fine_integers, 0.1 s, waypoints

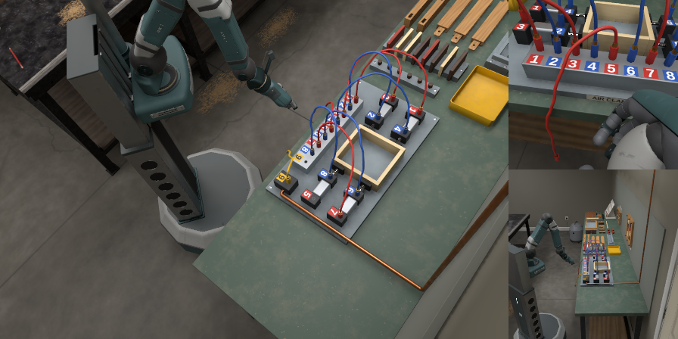R 461 -86 903, 35 46 -82, 36 -87 -34, 14, tips 17 26 106, 17 68 108, 6 43 74. Base. Camera 327 -1014 2100, -3 50 -87, 96 -22 -16
46135,-8593,90344,-26164,-3987,-6041,1432,1689,2607,10644,1714,6765,10777,627,4314,7377,0,0,0

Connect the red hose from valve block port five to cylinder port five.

47140,-5932,83246,-25883,-5507,-8324,1447,1708,2571,10649,1769,6789,10808,627,4318,7392,5,0,-1
